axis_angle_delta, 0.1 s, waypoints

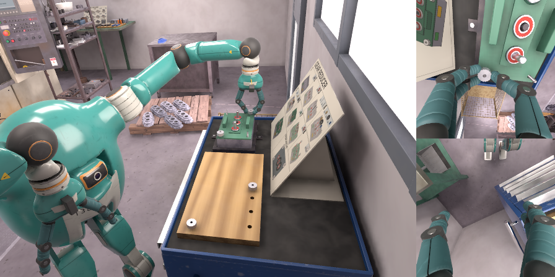R 367 -150 1073, 0 0 -100, 0 100 0, 126, tips 0 -75 146, 12 74 147, -12 74 147. L 349 591 1040, 0 0 -100, -86 -50 0, 15, tips 0 17 145, 12 -15 146, -12 -16 146. Base. Camera 842 -281 1534, -54 66 -52, 80 59 -8

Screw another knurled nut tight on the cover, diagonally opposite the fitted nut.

right position: 0.1 0.0 0.0
left position: 0.1 0.1 0.0; rotation: 0.00 0.00 -1.00 8.2; gripper: 0.1; thumb: 0.0 -0.2 -0.1; index: 0.0 0.1 -0.1; middle: 0.0 0.1 -0.1
base: 0.0 0.0 0.0
